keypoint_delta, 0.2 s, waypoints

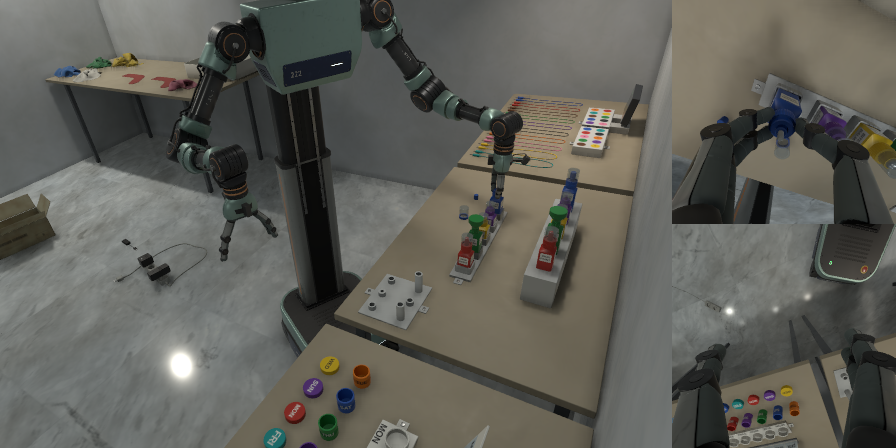R -295 675 969, 0 100 0, 76 0 65, 126, tips 0 -75 146, 12 74 147, -12 74 147. L 463 787 1316, 0 100 5, -21 5 -98, 20, tips 0 19 145, 12 -18 146, -12 -18 146. Base. Camera 897, -5 55 83, 100 9 0

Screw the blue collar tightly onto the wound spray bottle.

R500500500i500500500m500500500 L495500503500499516515501476t500481492i500516494m500515495 B500500500
